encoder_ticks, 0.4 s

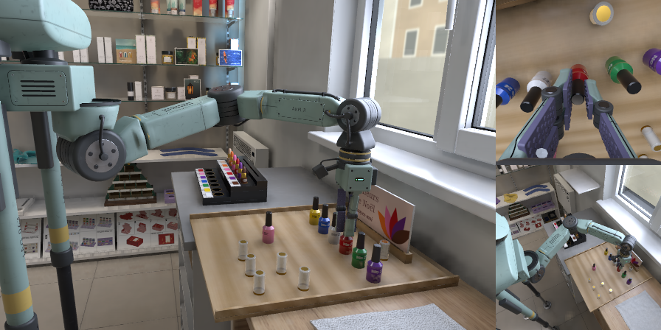R joints -33 103 90 90 -103 -90 -47, 765 -125 73, 0 0 -100, -17 -99 0, 14. Torso joints 610. Base. Camera 390 -801 402, 21 95 -25, 98 -21 2
1677,3224,3074,3068,870,1026,1508,14,610,0,0,2048

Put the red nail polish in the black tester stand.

1661,3283,3025,3043,814,972,1532,9,610,0,0,2048
